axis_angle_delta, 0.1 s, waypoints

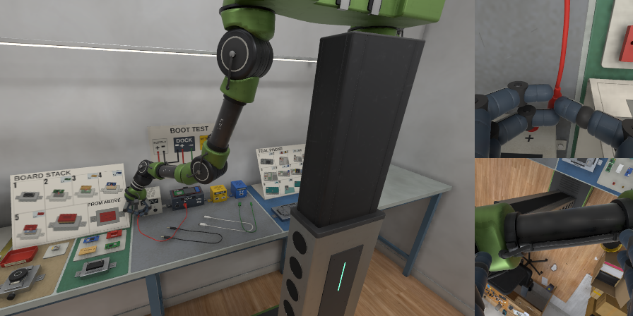R 170 -381 1563, -20 37 -91, 40 -82 -42, 126, tips 0 -75 146, 12 74 147, -12 74 147. L 455 571 905, 0 -1 -100, 3 100 -1, 0, tips 0 9 130, 12 -9 131, -12 -1 128. Base. Camera -509 480 1525, 87 -36 -35, -37 -93 2

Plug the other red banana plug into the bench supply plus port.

right position: 0.0 0.0 0.0; rotation: -0.78 0.52 0.34 0.1; index: 0.0 0.0 0.0; middle: 0.0 0.0 0.0
left position: 1.4 -2.6 -3.2; rotation: 0.24 -0.97 -0.04 0.6; thumb: 0.0 -0.7 -0.4; index: 0.0 1.1 -0.7; middle: 0.0 0.1 0.0
base: 0.0 0.0 0.0
